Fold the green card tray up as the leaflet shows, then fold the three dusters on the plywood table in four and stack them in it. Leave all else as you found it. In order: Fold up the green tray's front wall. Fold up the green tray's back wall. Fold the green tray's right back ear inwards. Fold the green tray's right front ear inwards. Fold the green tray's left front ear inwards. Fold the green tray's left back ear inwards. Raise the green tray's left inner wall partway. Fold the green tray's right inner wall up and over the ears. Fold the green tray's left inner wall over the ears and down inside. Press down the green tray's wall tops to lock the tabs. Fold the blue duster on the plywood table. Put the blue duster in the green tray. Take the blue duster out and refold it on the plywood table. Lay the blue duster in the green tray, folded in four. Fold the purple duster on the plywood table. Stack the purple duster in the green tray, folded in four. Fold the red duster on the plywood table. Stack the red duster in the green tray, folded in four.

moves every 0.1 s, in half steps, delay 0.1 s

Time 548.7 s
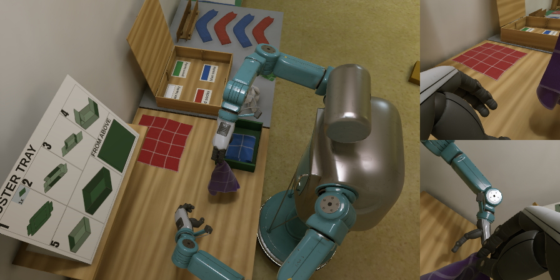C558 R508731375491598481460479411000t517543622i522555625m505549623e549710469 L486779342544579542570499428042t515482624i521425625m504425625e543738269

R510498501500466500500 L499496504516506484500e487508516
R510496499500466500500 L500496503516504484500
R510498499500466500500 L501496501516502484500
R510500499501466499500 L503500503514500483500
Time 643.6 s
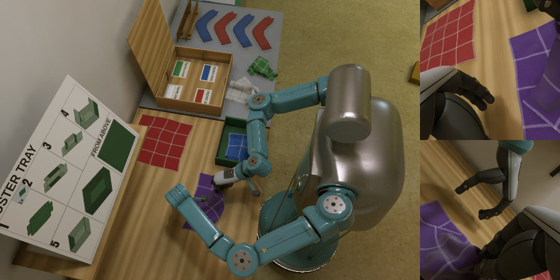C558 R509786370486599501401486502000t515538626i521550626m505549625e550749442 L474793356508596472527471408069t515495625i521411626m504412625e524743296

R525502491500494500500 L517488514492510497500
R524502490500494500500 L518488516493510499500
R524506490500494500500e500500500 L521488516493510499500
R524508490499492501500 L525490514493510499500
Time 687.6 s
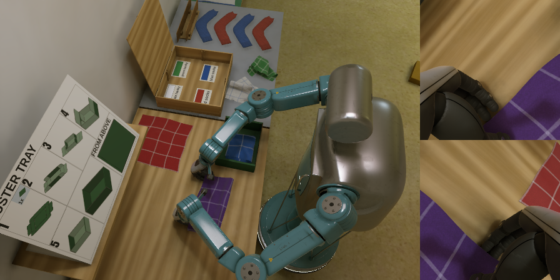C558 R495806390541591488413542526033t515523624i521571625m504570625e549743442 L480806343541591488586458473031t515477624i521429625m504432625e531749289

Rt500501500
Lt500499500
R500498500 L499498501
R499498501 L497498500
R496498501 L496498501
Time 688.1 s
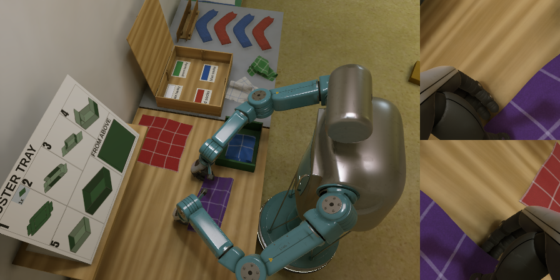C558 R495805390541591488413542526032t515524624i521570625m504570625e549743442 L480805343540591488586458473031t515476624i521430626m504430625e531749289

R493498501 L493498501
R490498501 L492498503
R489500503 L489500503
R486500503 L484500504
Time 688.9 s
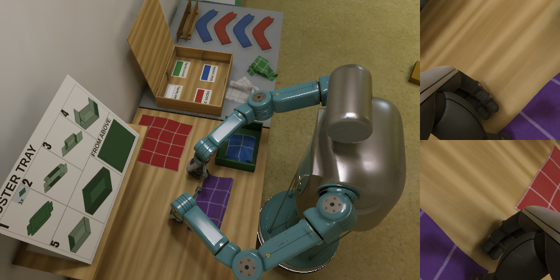C558 R490805392541590488413543526032t515524624i521570625m504570625e548742439 L475805345541591488586457473031t515476624i521430626m504430625e529749293

hold
hold
hold
R501480499501488507500t500494500i500506500m500506500 L497480503501512507500t500505500i500495500m500495500
R506462494503476514500t500492500i500507500m500508500 L494462506504526513500t500508500i500492500m500492500
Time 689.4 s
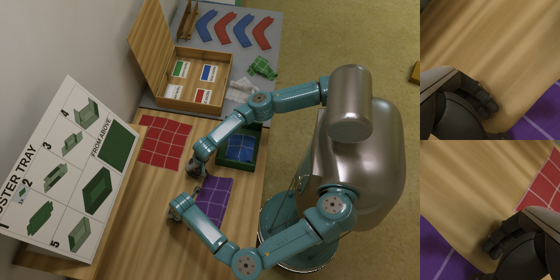C558 R489805392541591488413542526032t515524624i521570625m504570625e548742438 L474805345540591488586458473031t515476624i521430626m504430625e528749294

R508464491501468516500 L496464507507532513500
R511478491501468513500i500503500 L501478504509532511500
R514486489499468510500 L506486506509532508500
R518488487497468511500e501496533 L508488506507532507500
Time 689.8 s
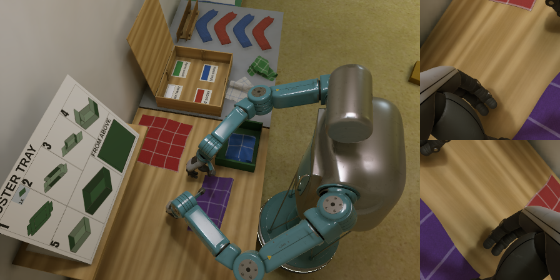C558 R491799391533594497406533507046t515516624i521577625m504578625e548740445 L473799346529594484582467453046t515484624i521423626m504422625e529747291

R523492486496466510500e501496533 L510492507507534507500
R524492487497466508500 L510492507510534507500
R525494483497468508500 L513494507508532506500
R527494482496468510500 L517494508508532506500
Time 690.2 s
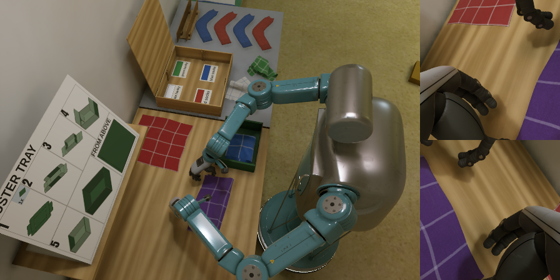C558 R495797388525597502405525484047t515516624i521578625m504578625e548740451 L475797347520597484570475433047t515484624i521422626m504422625e531747287

R530496482497466508500 L517496508507534507500e508494486
R528496480497466508500 L516496510507534507500
R527496479496468510500 L516496510508532506500
R525498480496468510500 L517498511508532506500
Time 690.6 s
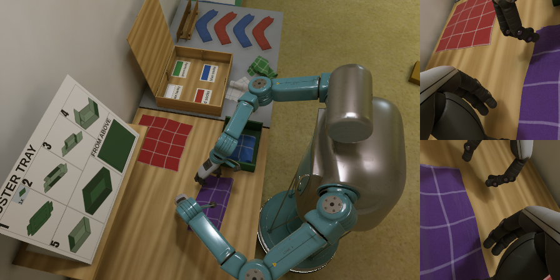C558 R500796384517598506410518460047t515516624i521578625m504578625e549741456 L478796349511598485552482417047t515484624i521422626m504422625e533746284

R524500479497466508500 L516498513508534506500
R521500476497466508500 L517500514508534506500
R518502473496468507500 L517502517508534503500
R517504472496466504500 L517502520508534500500
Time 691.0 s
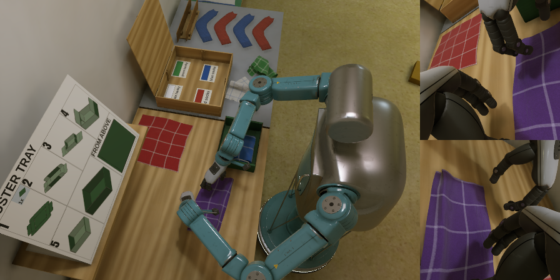C558 R505795379508599506421510439047t515516624i521578625m504578625e550742458 L481795352504599490531489405047t515484624i521422626m504422625e534747283

R517506469494466503500 L517504523508534500500
R514506466494466503500 L517508523508532500500
R514508463493466504500 L520510525508532500500
R510512462493466504500e497504480 L520512528508534500500
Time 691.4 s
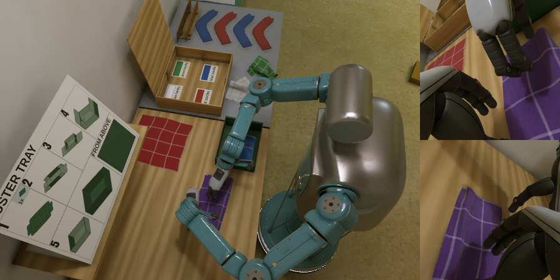C558 R508796374504600505436506423047t515516624i521578625m504578625e550743456 L484796356501600495509494401047t515484624i521422626m504422625e534749286

R504514465494466503500 L518514530508534500500
R500516466494466503500 L517516528507534501500
R497524469494470503500 L517524525506530500500
R493530473497476503500 L517532523503522500500
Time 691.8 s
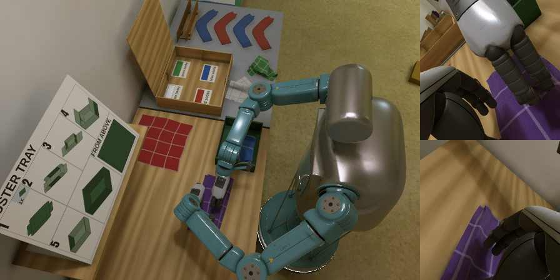C558 R509799366501600501457502409047t515516624i521578625m504578625e550745451 L488799362500600501485501401047t515484624i521422626m504422625e532752291

R494522483499486501500 L510522516501512499500
L503508506
hold
R499500501
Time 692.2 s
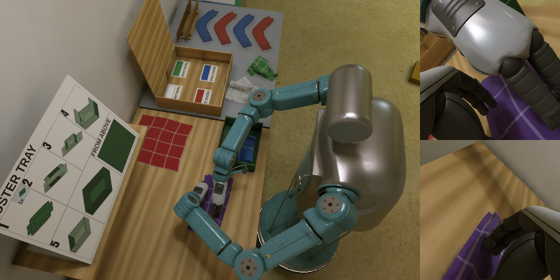C558 R508804361500600499471499404047t515516624i521578625m504578625e550747446 L491804366501600503471503404047t515484624i521422626m504422625e531754295

L500500500
R500502500 L501502499
R504508499 L503508500
R504512499 L504512499
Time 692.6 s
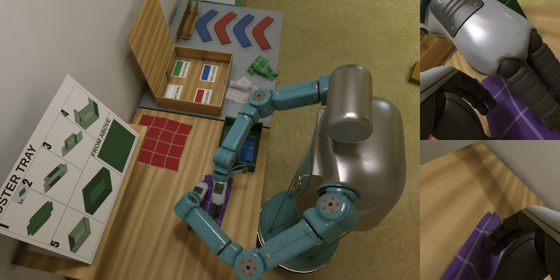C558 R508804361500600499471499404047t515516624i521578625m504578625e550747446 L491804366501600503471503404047t515484624i521422626m504422625e531754295

R504512499 L504512499
R503512500 L503512500
R503514500 L501512501
R500514500 L500514500
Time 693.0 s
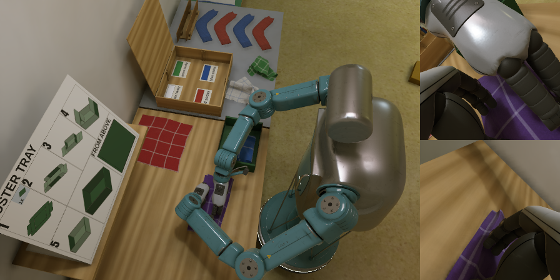C558 R509806361500600499471499404047t515516624i521578625m504578625e551749446 L492806366501600503471503404047t515484624i521422626m504422625e532755294

R500512500 L500514500
R500510500 L500510500
hold
hold
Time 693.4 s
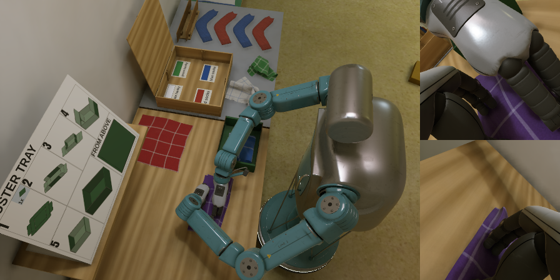C558 R509808361499600499471499404047t515516624i521578625m504578625e551750445 L492808366501600503471503404047t515484624i521422626m504422625e532756295

Rt500503500i500497500m500498500 Lt500496500i500503500m500503500
Rt500505500i500495500m500496500 Lt500494500i500506500m500505500
Rm500496500
Rt500505500i500495500m500496500 Li500506500m500505500
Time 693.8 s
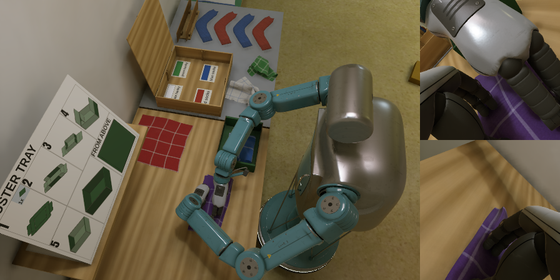C558 R509808361499600499471499404043t515517624i521575625m504575625e551750445 L491808366501600502471502404041t515482624i521426626m504425625e532756295

Ri500495500m500496500 Lt500496500i500506500m500505500
Rt500504500i500495500m500496500 Lt500496500i500506500m500505500
Ri500495500m500496500 Li500506500m500505500
Rt500504500i500495500m500496500 Lt500496500i500506500m500505500
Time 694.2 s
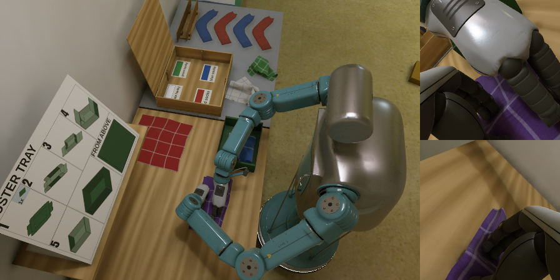C558 R509808361499600499471499404035t515520624i521570625m504571625e551750445 L491808366501600502471502404032t515479624i521433626m504431625e532756295

Rt500504500i500495500m500496500 Lt500496500i500507499m500505500
Rt500504500i500495500m500496500 Lt500495500i500507499m500505500
Rt500504500i500495500m500496500 Lt500495500i500506500m500505500
Rt500504500i500494500m500496500 Lt500495500i500504500m500505500
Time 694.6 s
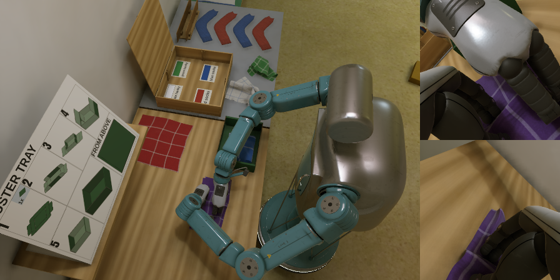C558 R509808361499600499471499404028t515523624i521565626m504566625e551750445 L491808366501600502471502404022t515476624i521441625m504437625e532756295

Rt500505500i500494500m500496500 Lt500495500i500505500m500505500
Rt500505500i500494500m500496500 Lt500494500i500506500m500505500
Rt500505500i500494499m500496500 Lt500494500m500505500
Rt500505500i500493499m500496500 Lt500494500i500506500m500505500
